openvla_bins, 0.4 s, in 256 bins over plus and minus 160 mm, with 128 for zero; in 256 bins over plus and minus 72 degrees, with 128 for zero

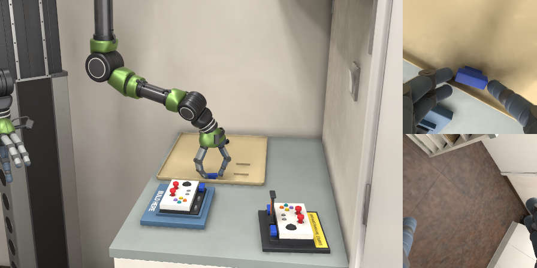R -493 95 1372, 36 92 -16, 52 -34 -78, 126, tips 0 -75 146, 12 74 147, -12 74 147. L 37 128 1721, 0 99 14, 94 -5 34, 41, tips 0 30 145, 12 -28 147, -12 -28 147. Base. Camera 1534, 0 -95 -32

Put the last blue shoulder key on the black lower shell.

128 128 128 128 128 128 255 128 128 128 128 128 128 128 128 128 128 128 128 128 128 128 37 128 122 128 128 133 127 128 131 128 128 128 128
